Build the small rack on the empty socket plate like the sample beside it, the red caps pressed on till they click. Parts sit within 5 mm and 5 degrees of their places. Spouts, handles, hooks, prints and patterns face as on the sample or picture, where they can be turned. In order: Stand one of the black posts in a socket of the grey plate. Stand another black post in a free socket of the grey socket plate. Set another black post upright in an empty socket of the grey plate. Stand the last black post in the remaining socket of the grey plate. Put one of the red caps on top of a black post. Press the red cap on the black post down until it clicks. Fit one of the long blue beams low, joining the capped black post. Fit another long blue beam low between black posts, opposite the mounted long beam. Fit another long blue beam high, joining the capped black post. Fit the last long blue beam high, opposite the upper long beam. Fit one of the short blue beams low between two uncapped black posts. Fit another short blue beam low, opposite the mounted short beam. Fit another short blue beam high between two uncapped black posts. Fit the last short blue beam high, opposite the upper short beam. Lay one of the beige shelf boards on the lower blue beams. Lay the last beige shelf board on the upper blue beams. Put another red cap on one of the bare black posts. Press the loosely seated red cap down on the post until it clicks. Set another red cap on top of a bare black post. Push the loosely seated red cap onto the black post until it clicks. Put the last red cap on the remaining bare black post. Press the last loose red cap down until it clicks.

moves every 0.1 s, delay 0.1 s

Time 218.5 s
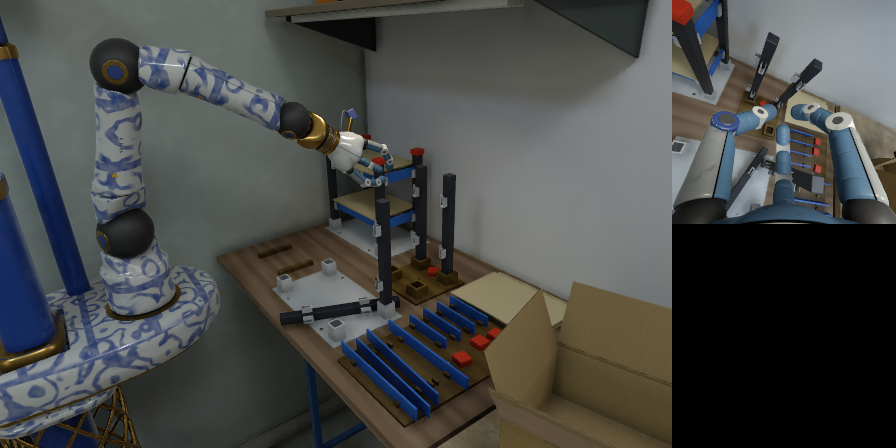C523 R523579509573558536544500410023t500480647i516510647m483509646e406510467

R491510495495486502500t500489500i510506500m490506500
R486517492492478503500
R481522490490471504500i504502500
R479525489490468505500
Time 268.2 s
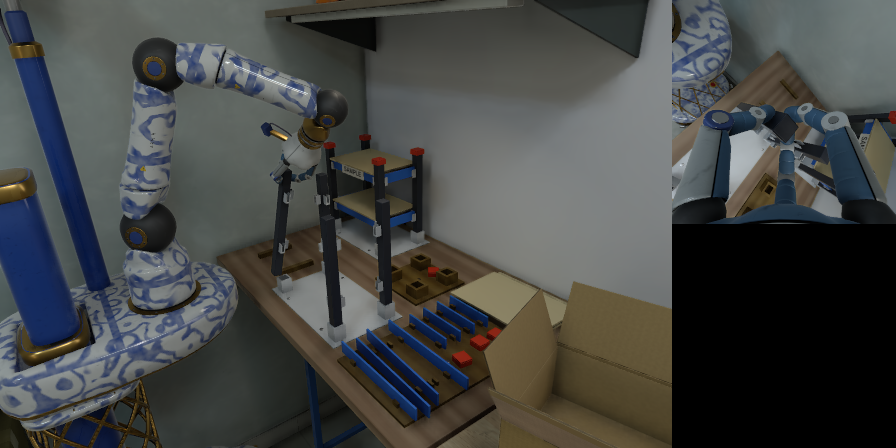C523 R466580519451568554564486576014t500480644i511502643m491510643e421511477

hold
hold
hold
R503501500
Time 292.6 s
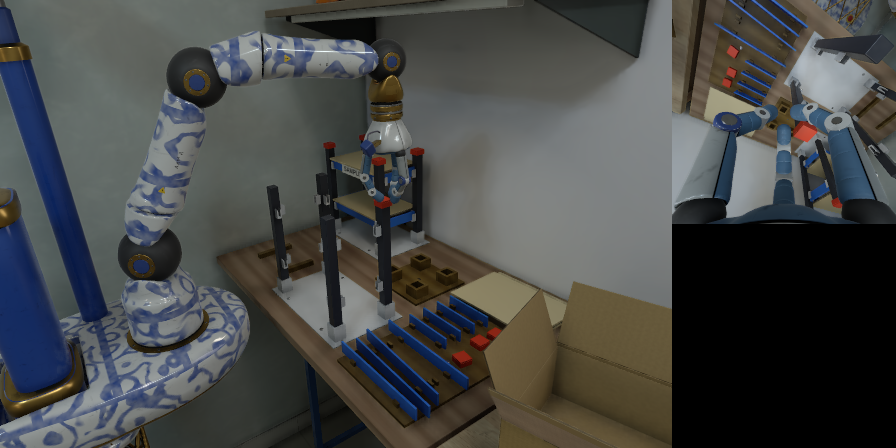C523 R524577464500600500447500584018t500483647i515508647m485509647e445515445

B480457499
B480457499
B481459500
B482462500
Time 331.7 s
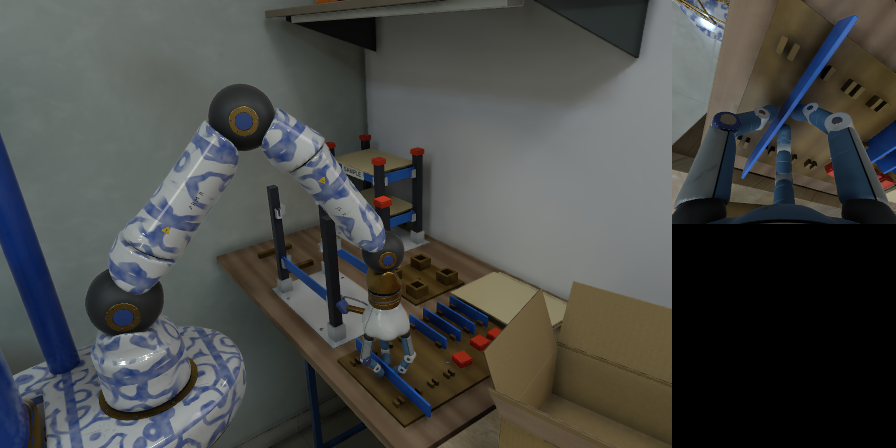C523 R517653432501600501586499551014t500485646i513508647m487508647e467528422

Rt500504500i496497500m504497500
Rt500504500i496497500m504497500
Rt500505500i495497500m505497500
Rt500499500i499500500m505497500
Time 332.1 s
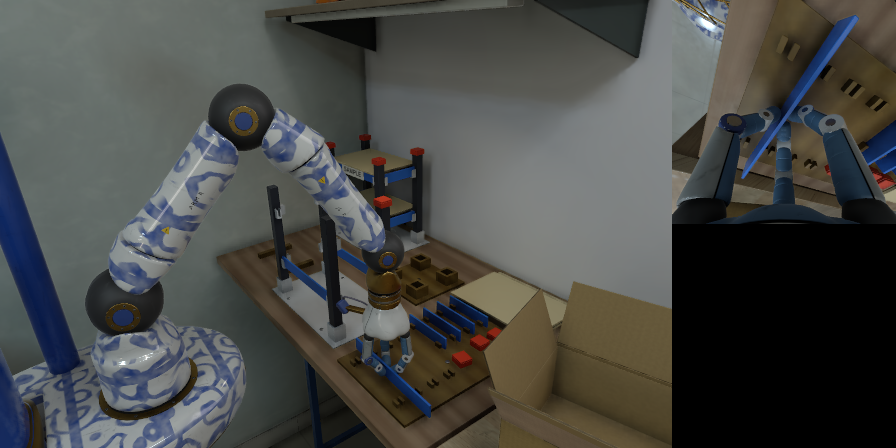C523 R517652432501600501586499551008t500488647i510506647m490506647e466528422

Rm506497499
Rt500505498i495497497m504497497
Rt500511496i489493494m509494494
Rt500515493i484491490m514491490
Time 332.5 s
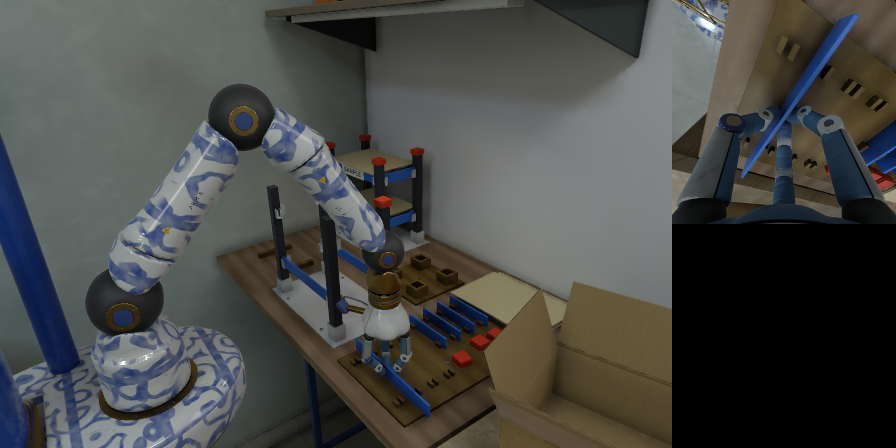C523 R517653432501600501586499551003t500489647i507505646m493505647e467528422

Rt500515493i484490490m516490489
Ri486490490
Rm515489489
hold
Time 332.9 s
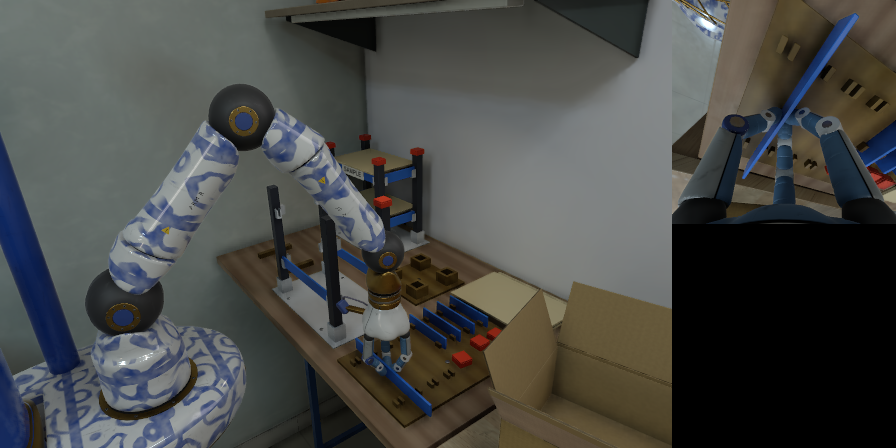C523 R517653432501600501586499551001t500489647i506505646m494505646e467528422

hold
R500493500
R499486500
R496478501
R490473502
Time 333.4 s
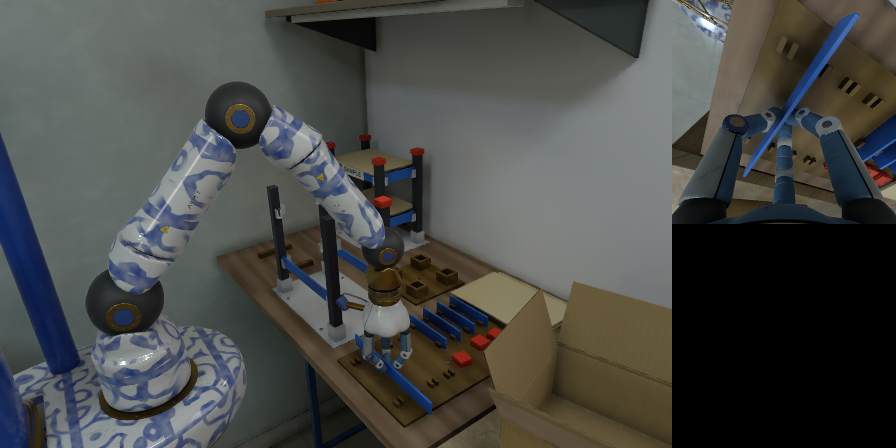C523 R517649432501600501586499551001t500489647i506505646m494505646e463525421

R477472505
R463474509499499500500t500514492m514489489
R452474513
R447473516
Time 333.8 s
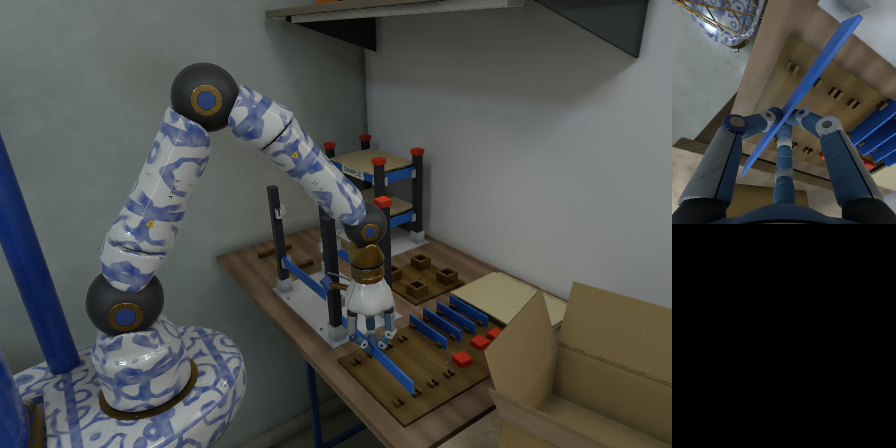C523 R505637435501600500586499551001t500489647i506505646m494505646e448516420

R446476523499499500500
R449480531
R454485540499499501500m513489490
R459488546499499501500
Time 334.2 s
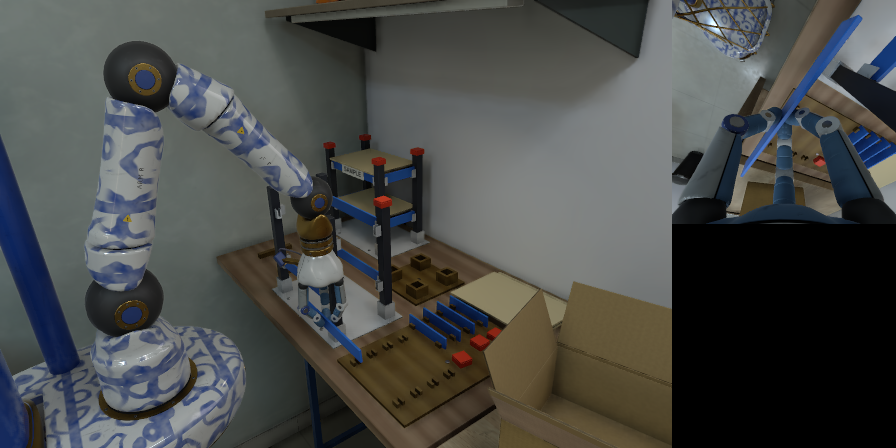C523 R481627448502600499585499552001t500489647i506505646m494505646e430510417

R466484550
R472476553500499500500
R480467551500499500500
R487461549
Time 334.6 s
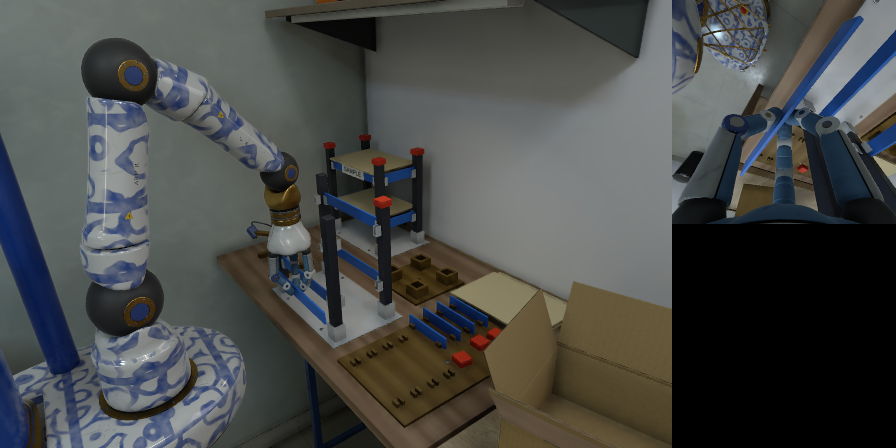C523 R470618469503600498584499554001t500489647i506505646m494504646e426509419

R492456546500499501500
R495454542
R497457536
R499464529500500500500i487489491m512488491
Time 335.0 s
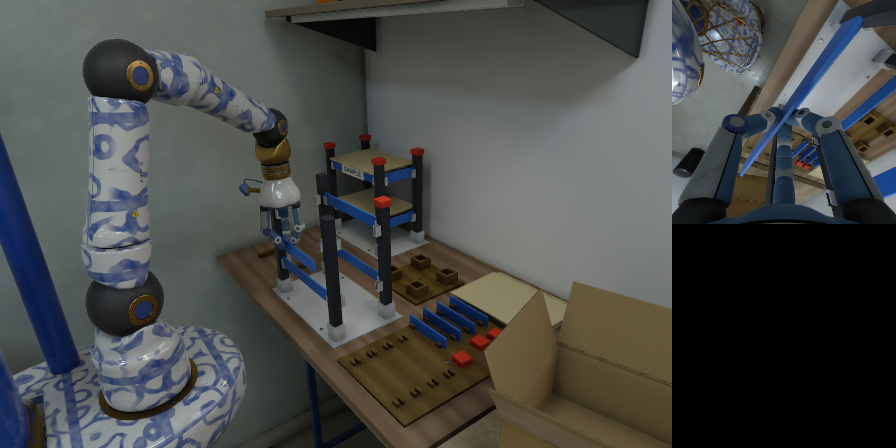C523 R467599487502600497584500554001t500489647i506505646m494504646e427510423

R501474520
R501484512
R500493505
R500498502
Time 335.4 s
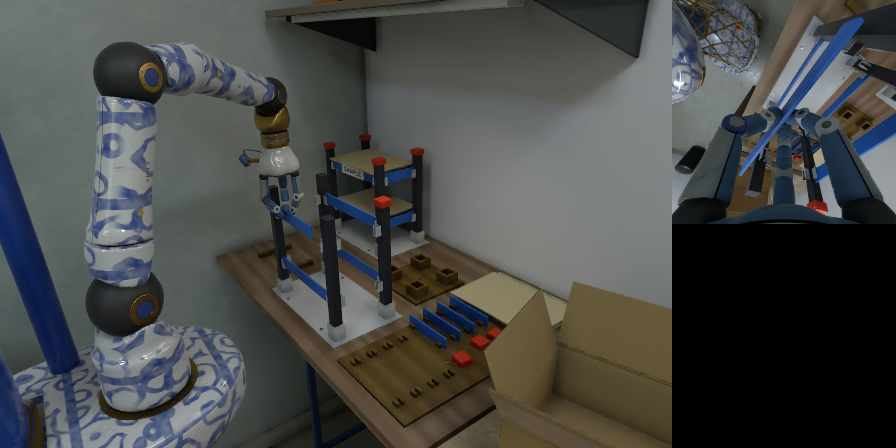C523 R468591493502600497584500554001t500489647i505504646m493504646e428511426

Rt499515492
hold
hold
R504499502500496501500
R508499504501493501500
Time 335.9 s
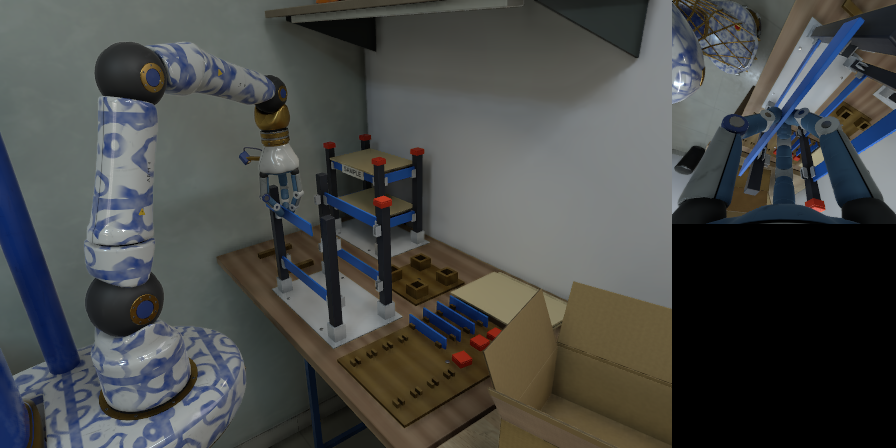C523 R468591493502600497584500555001t500489647i505504646m493504646e428511426

R510499502501493501500
R510500499t499515491i488489491m512489491
R510501500500501500500
R508502503500505500500
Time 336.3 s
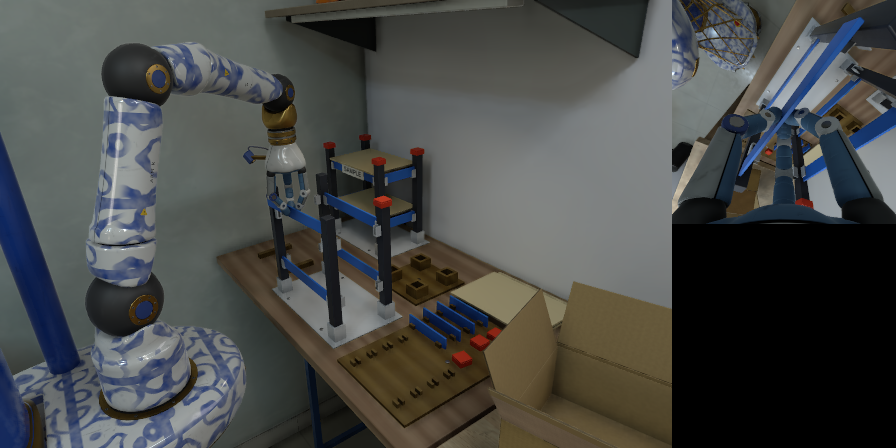C523 R472591494501600498580500560001t500489647i505504646m493504646e430512428

R505505504500505500500
R501509504500503500500
R500511503
R501511502
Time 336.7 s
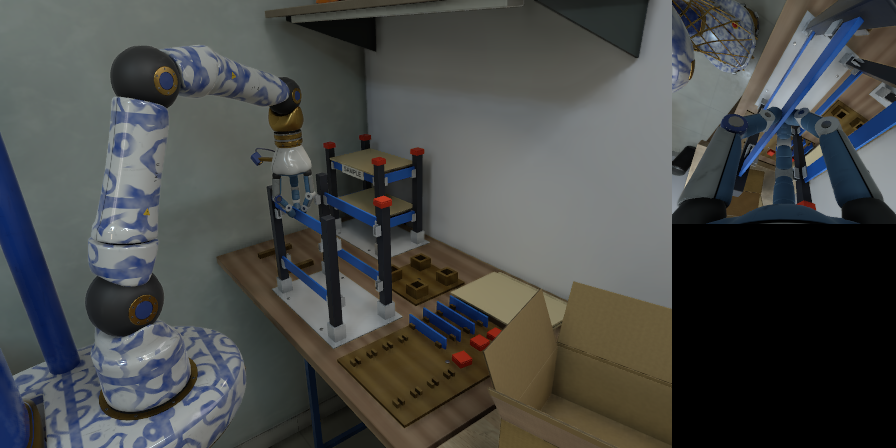C523 R474594495501600498583501556001t500489647i505504646m493504646e432513430

R501511500
R500510499
R499506500t499516491i489489491
hold
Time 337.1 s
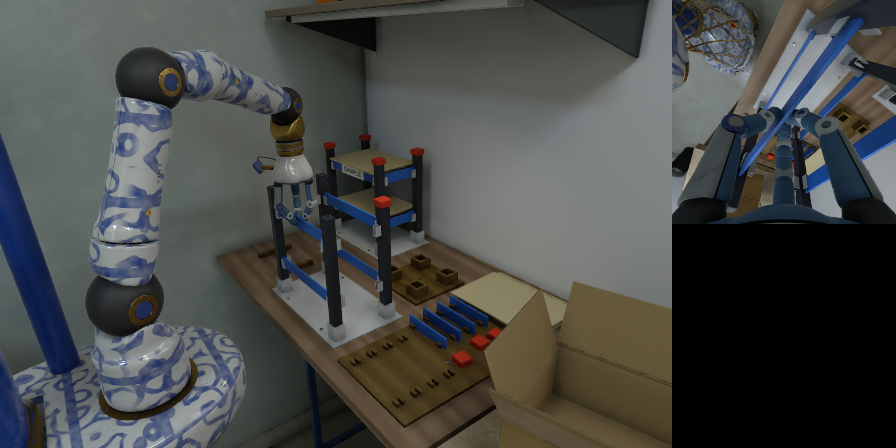C523 R474599495501600498583500556001t500489647i505504646m493504646e433513431

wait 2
Rt499508496i494494496m506494496
Rt500499500i499500500m501500500
R500500500i501500500m499500500
Rt500499500i501501500m499501500
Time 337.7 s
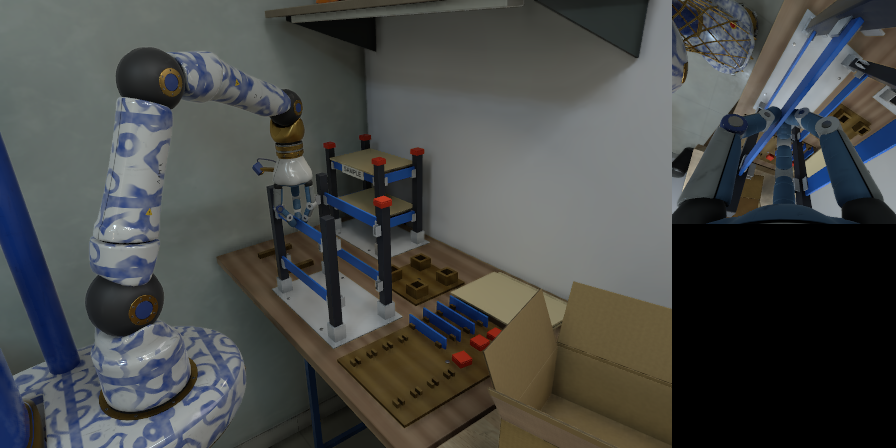C523 R474599496501600498583500556004t500487647i506505646m492505647e433513431

Rt500499499i502501499m498501499
Rt500498499i503501499m497501499
Rt500495500i508503500m493504500
Rt500496500m494503500
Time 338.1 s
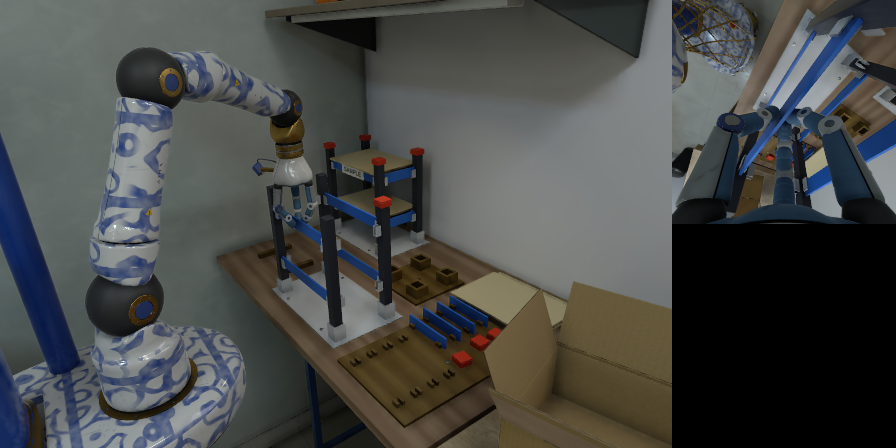C523 R474599496501600498583500556009t500485646i508506645m490506646e433513431

Rt500499500i505502501
hold
hold
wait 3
R501501500
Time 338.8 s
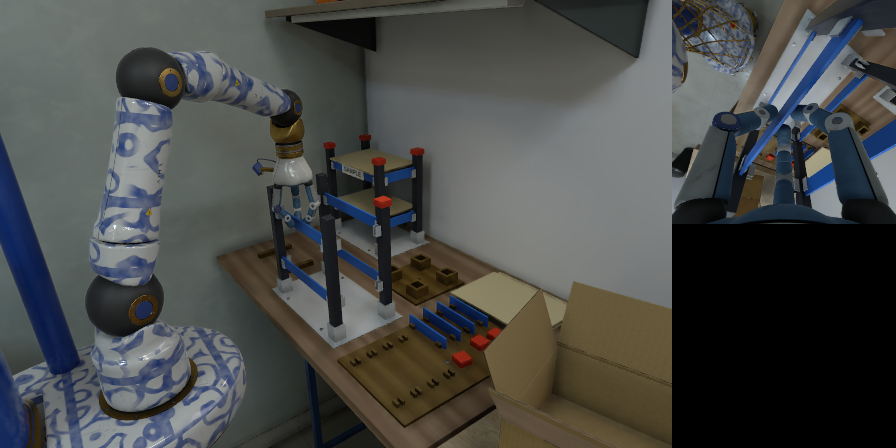C523 R474599496501600498583500556018t500483647i514509646m485509646e433513431

hold
R500498500
R500493499
R500484499
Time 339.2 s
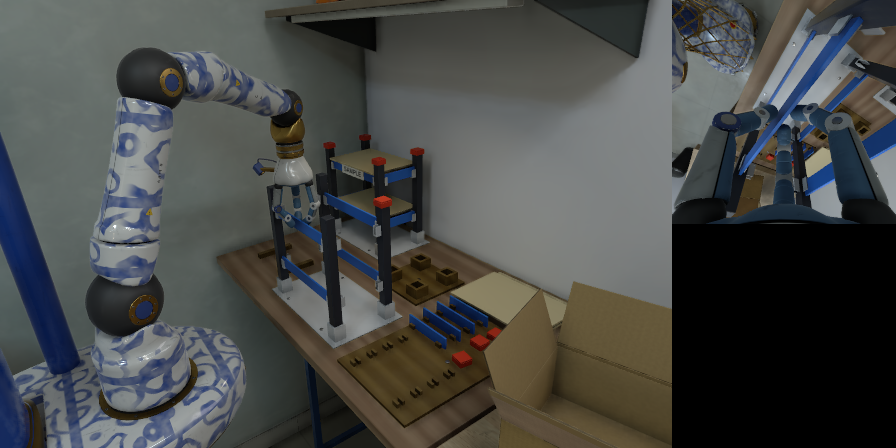C523 R474597495501600498583500556018t500483647i514509646m485509646e433513431

R500473500
R500471500
R500477500
R500486500
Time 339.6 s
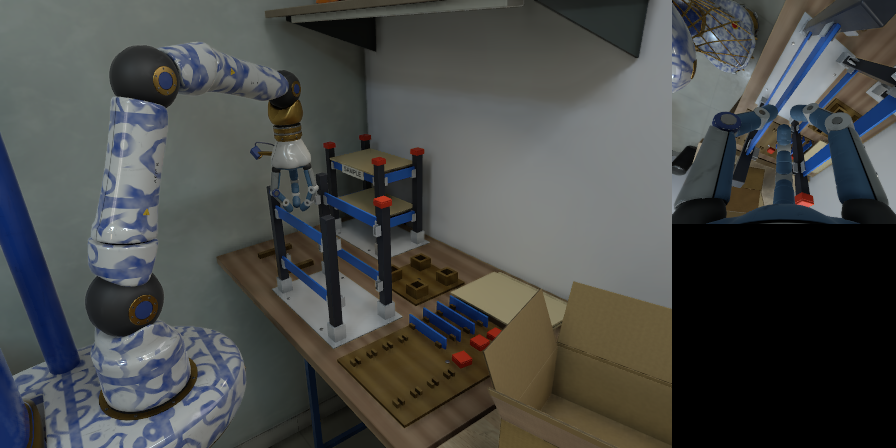C523 R474588495501600499583500556018t500483647i514509646m485509646e431512429

hold
hold
R500500500
hold
B503499500
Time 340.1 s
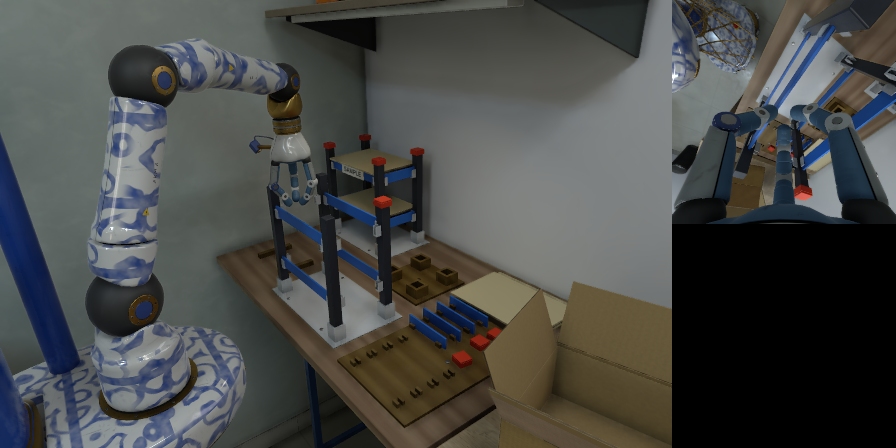C523 R474586495501600498583500556018t500483647i514509646m485509646e431512429

B510495500
B521491500
B530487501
B534485501
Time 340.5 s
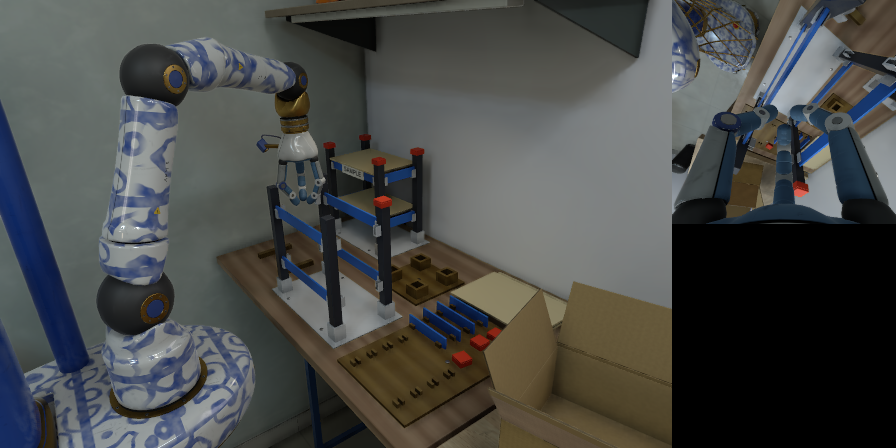C523 R482586497501600498582500557018t500483647i514509646m485509646e439512430

B533485501
B529487500
B521491500
hold
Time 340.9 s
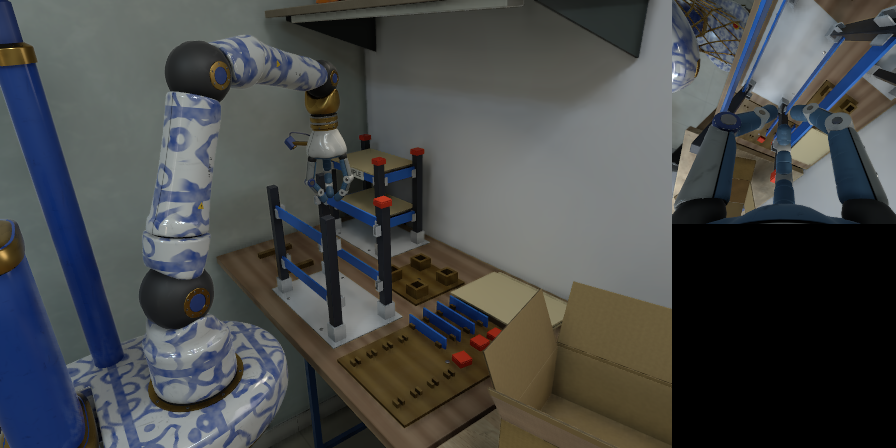C523 R496586499500600498582501557018t500483647i514509646m485509646e453512432

hold
hold
hold
hold
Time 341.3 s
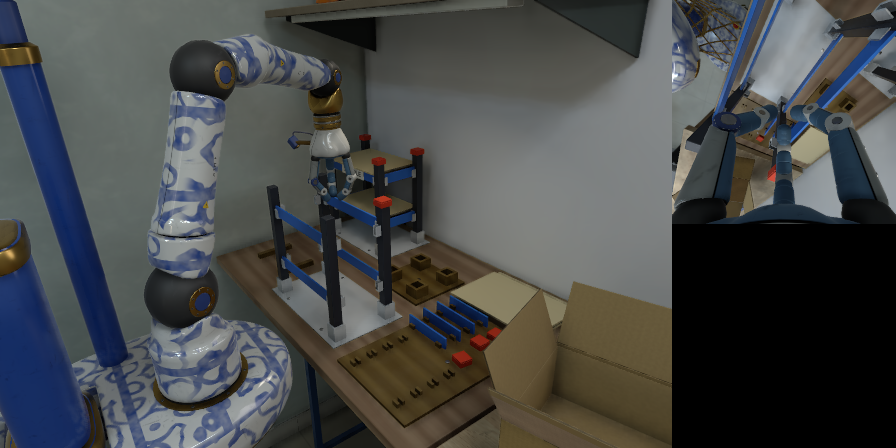C523 R495586499501600498582500557018t500483647i514509646m485509646e453512432

hold
hold
hold
R506501502t500498500i502501500m499501500
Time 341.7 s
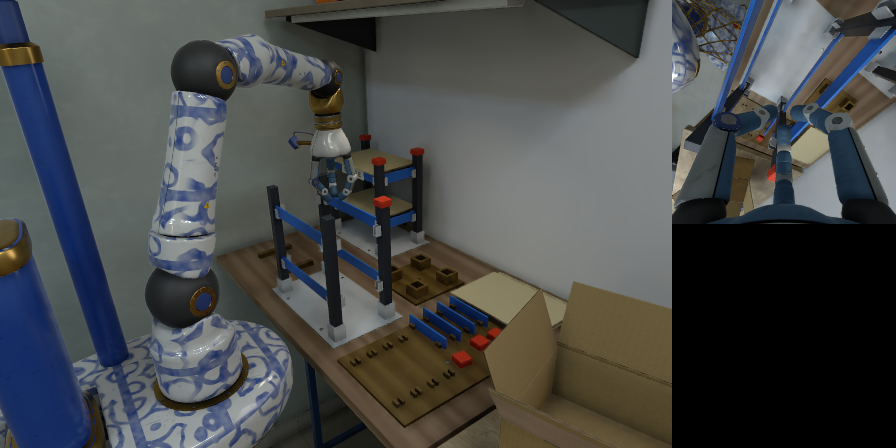C523 R495586499501600498582500557018t500483647i514509646m485509646e453512432

R512502505
R524505510
R536508513
R548512513
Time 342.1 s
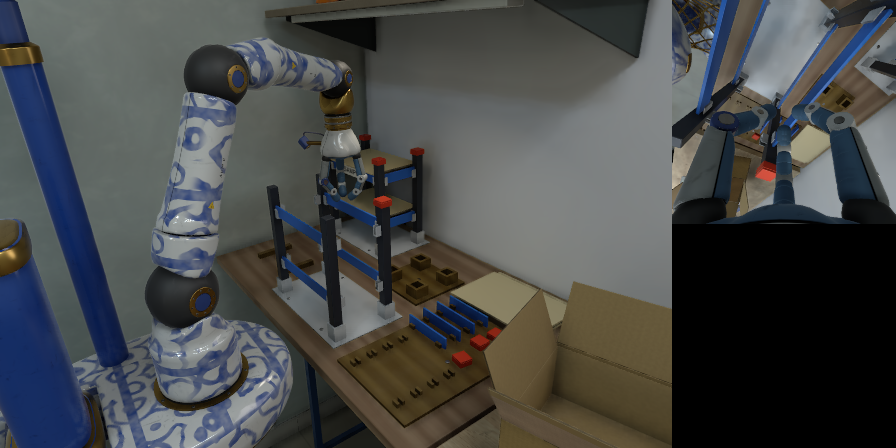C523 R505588503500600498582501557022t500481647i516510646m484510646e459516438

R555517510
R558522503501501500500
R558525495
R555528487501501499500
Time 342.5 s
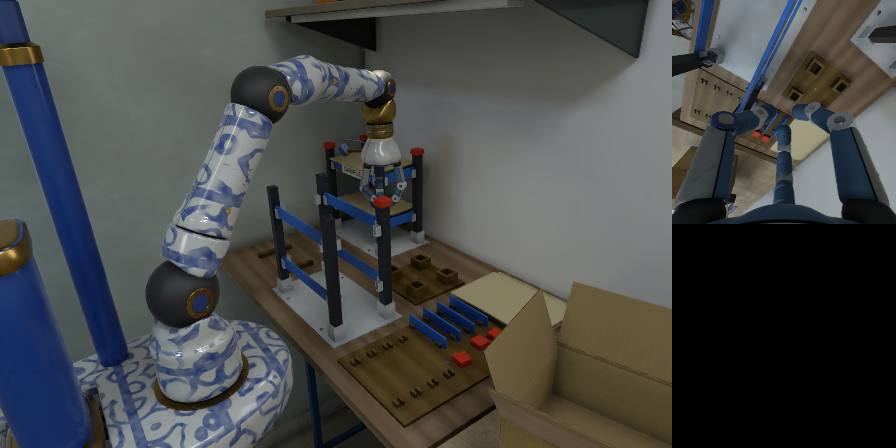C523 R529597504499600498583501556022t500481647i516510646m484510646e474526446

R551532481501501499500
R547537478501501499500
R543541476
R539544475501501499500
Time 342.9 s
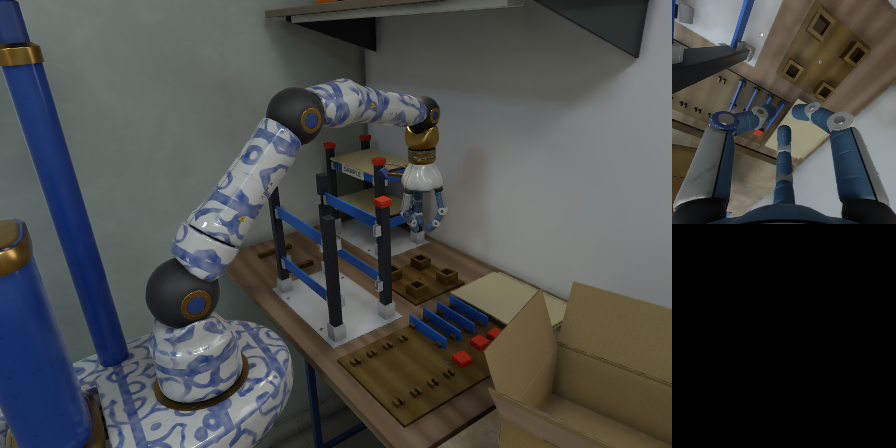C523 R551614494500600499584501555022t500481647i516510646m484510646e486535446

R536546474
R533547474
R530547475501501500500
R524543478
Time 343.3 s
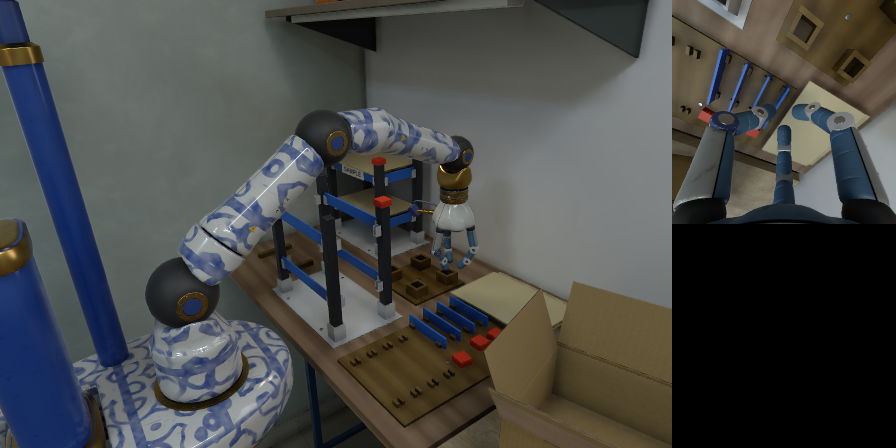C523 R563632484500600500584500554022t500481647i516510646m484510646e497545444

R519536482
R513525488
R508516492
R503507496
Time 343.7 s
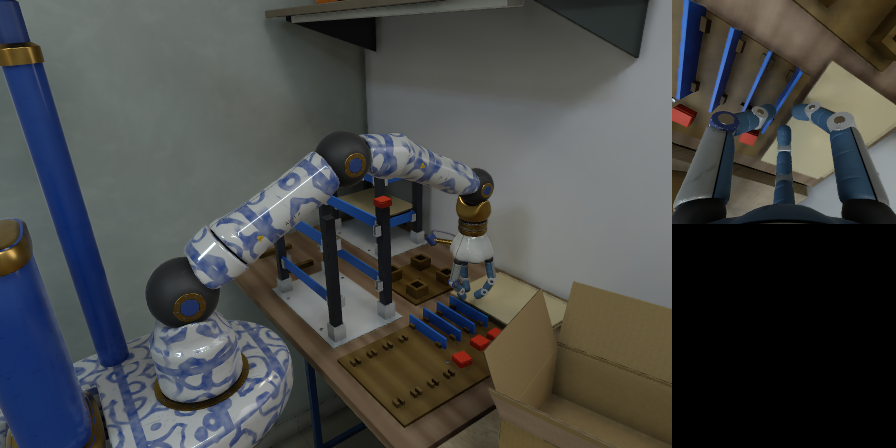C523 R569644478500600500584500554022t500481647i516510646m484510646e503552442

hold
R500499500
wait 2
R500503500
R500508500
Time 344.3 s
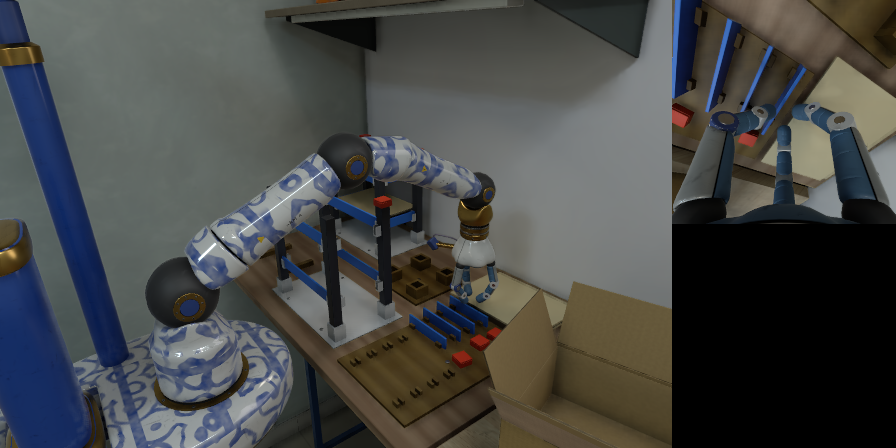C523 R570644478500600501584500554022t500481647i516510646m484510646e503553442

R499513499
R499517499
R499515499
R499510499
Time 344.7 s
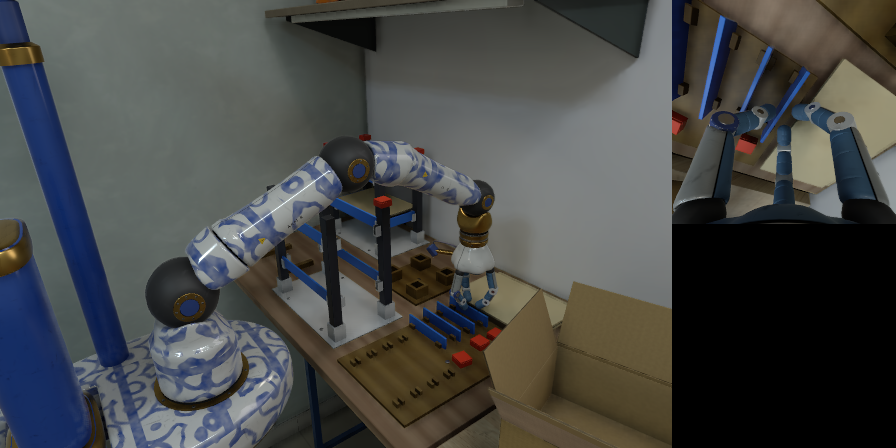C523 R569650478500600500584500554022t500481647i516510646m484510646e504555443

R499505499
hold
hold
Rt500503500i498499500m502499500
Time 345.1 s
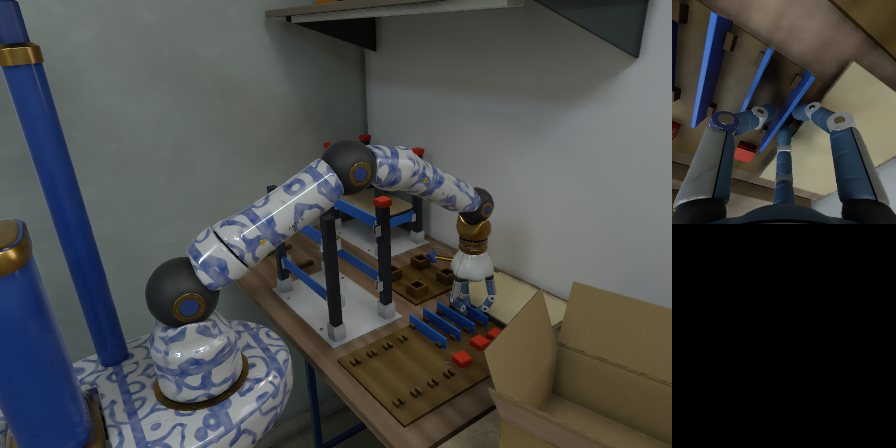C523 R569652477500600500584500554022t500481647i516510646m484510646e504555443

Rt500505500i496498500m504497500
Rt500505500
Rt500505500i496497500m504497500
Rt500505500i496497500m504498500
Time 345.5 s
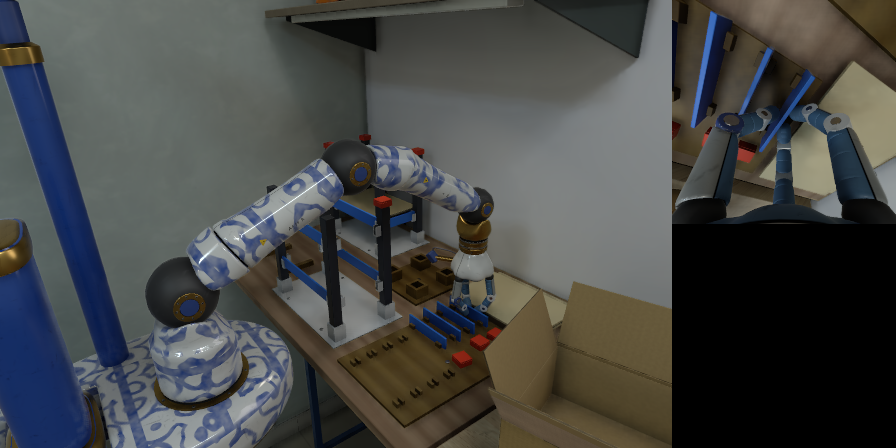C523 R569652477500600500584500554011t500487647i512507647m488507647e504555443

Rt500505500i496497500m504498500
Rt500500499i496497500m504497500
Ri495497500m500500499
Ri494497499
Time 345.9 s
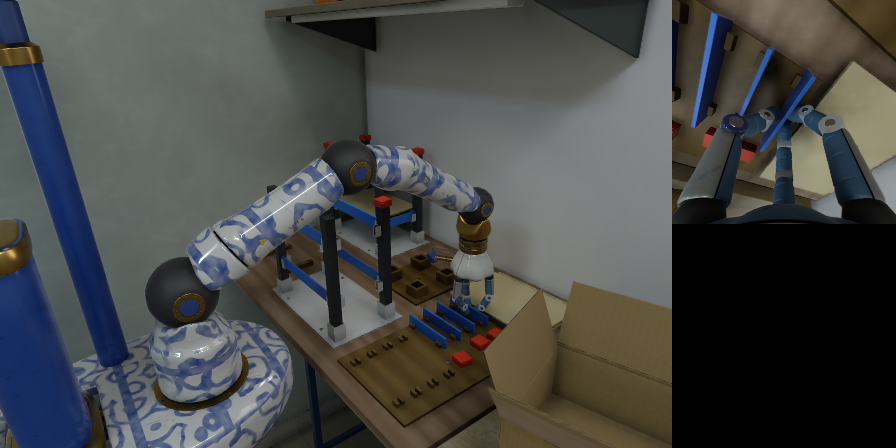C523 R569652477500600500584500554007t500487647i508505648m490506647e504555443

Ri496497499m501499499
Rt500506498i494496496m508495497
Rt500511495i489493492m514492493
Rt500514493i484490488m516491490
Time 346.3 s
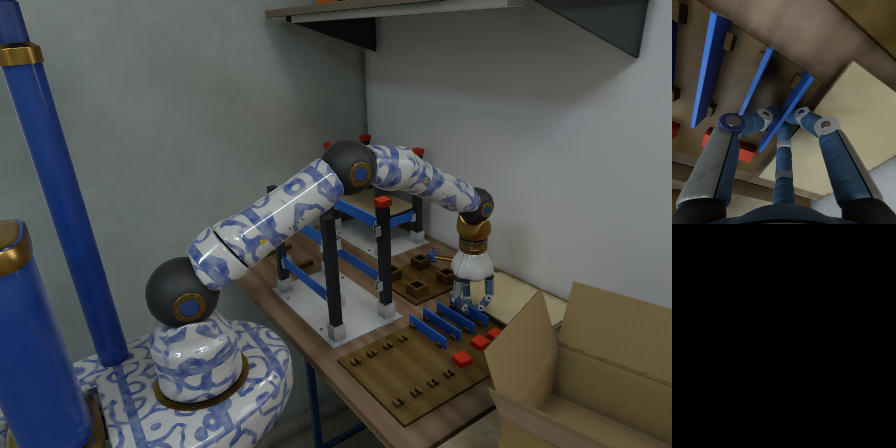C523 R569652477500600500584500554002t500488646i506504646m494504645e504555443

hold
hold
R500493500
R500485501
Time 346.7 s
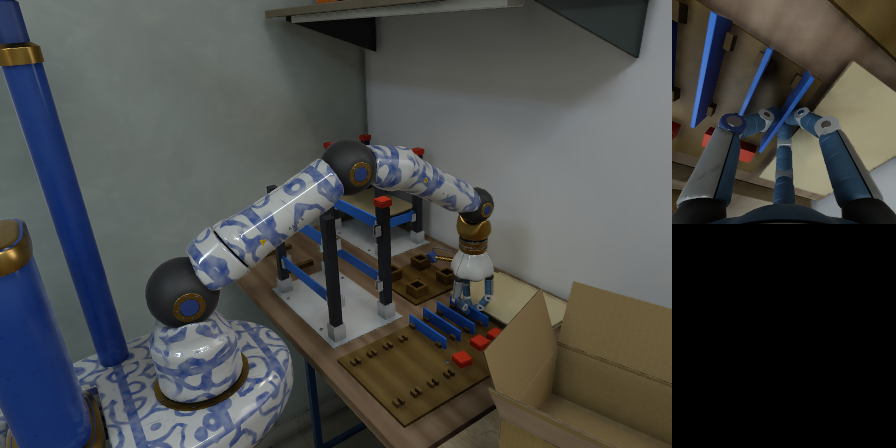C523 R569651477500600500584500554001t500488646i506504646m494504645e504555443

R496473503501502500500
R489464506500504500500
R478459513500508500500
R469456520500511500500
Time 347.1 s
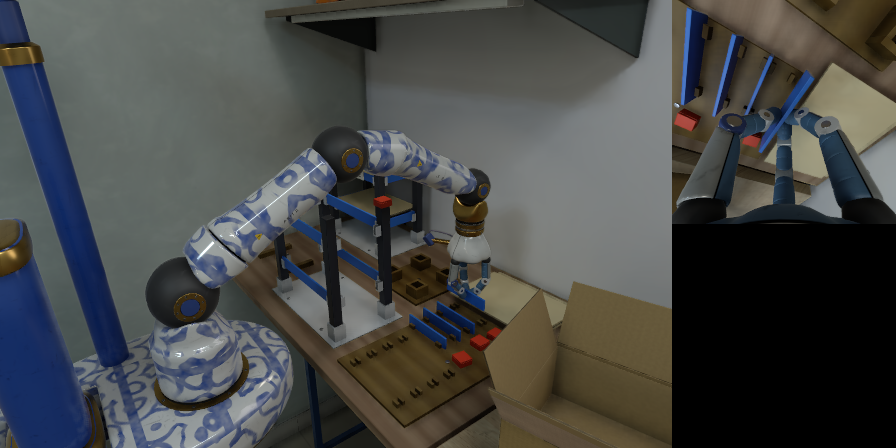C523 R564638480500600501588499548001t500488646i506504646m494504645e498546443

R463453524500513500500
R460451525499515501500
R460451526499515501500
R460451526500515501500
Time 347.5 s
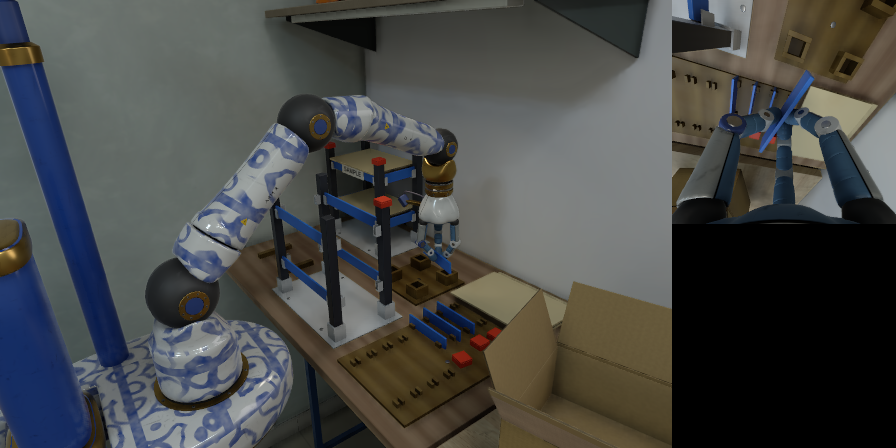C523 R546615493501600501596499527001t500488646i506504646m494504645e485533446

R459452526500515501500
R458454527500516501500
R456457529500516501500
R454459529500517501500
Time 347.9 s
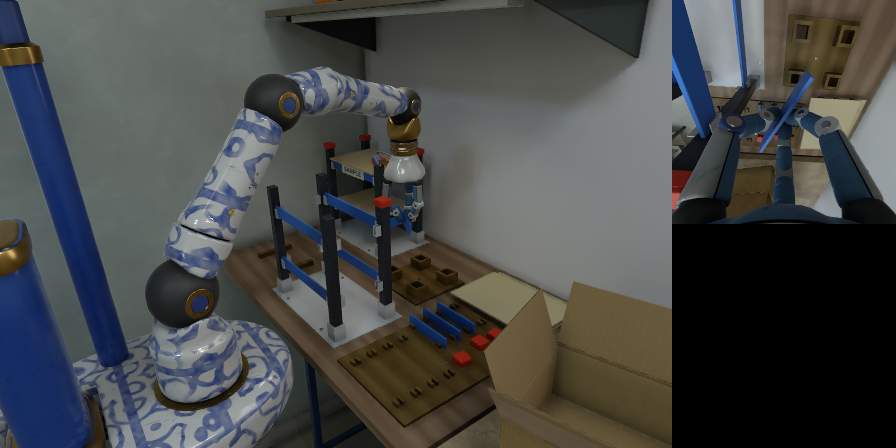C523 R531598503500600501600500507001t500488646i506504646m494504645e473526447

R452462530500518500500
R451465531500518500500
R450469532500519501500
R448473533500520501500
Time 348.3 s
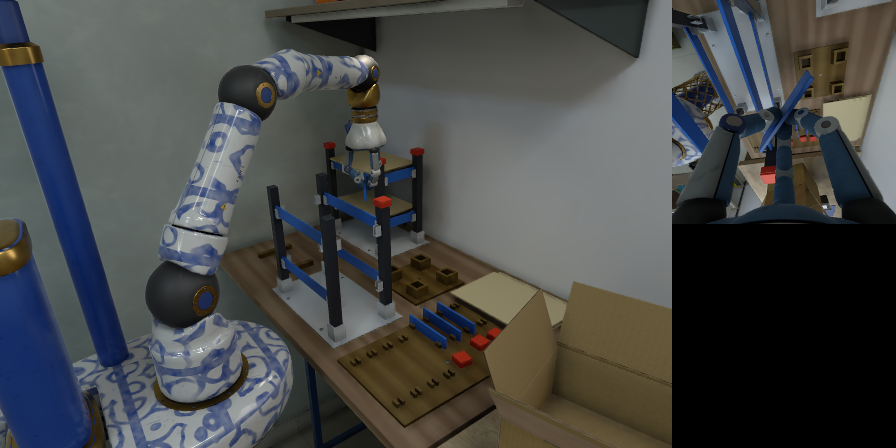C523 R510583516500600501598500480001t500488646i506504646m494504645e463523450

R446477533500521500500
R445482534500522500500
R444492534500522501500
R446505532500521501500
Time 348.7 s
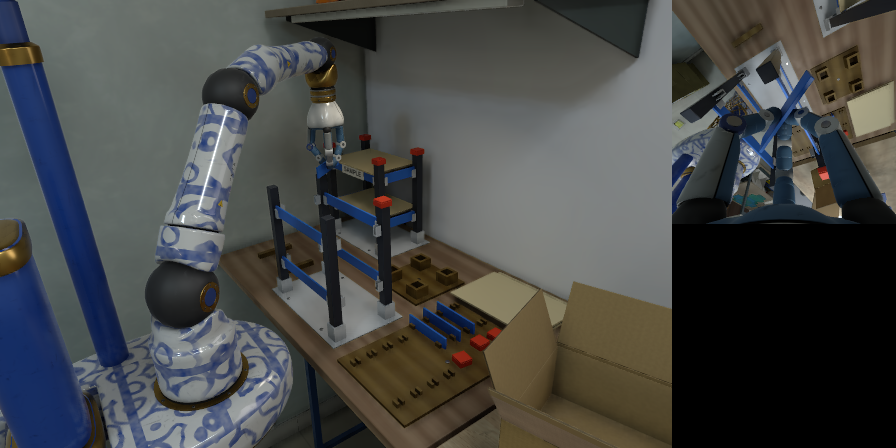C523 R484576533500600500585500447001t500488646i506504646m494504645e454525458

R451522527500518500500
R459537522501516500500
R469551516501512500500
R477560509501509500500
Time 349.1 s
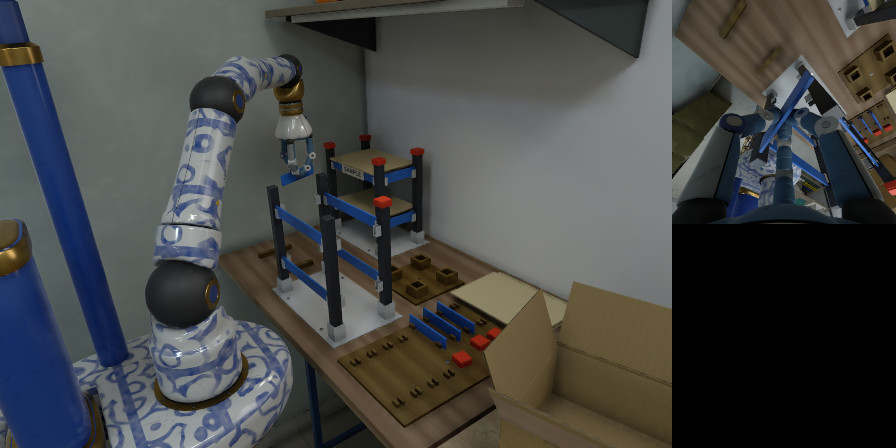C523 R469590541501600500573500432001t500488646i506504646m494504645e447528464

R485564504501506500500
R491564501
R496558498500501501500
R498550497
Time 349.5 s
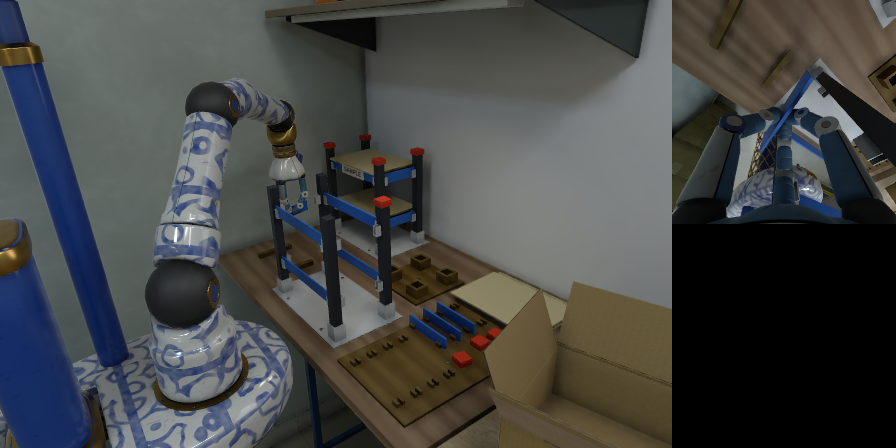C523 R464617543500600500569500427001t500488646i506504646m494504645e445532468

R500534497
R500521498
R500509499
R500503500
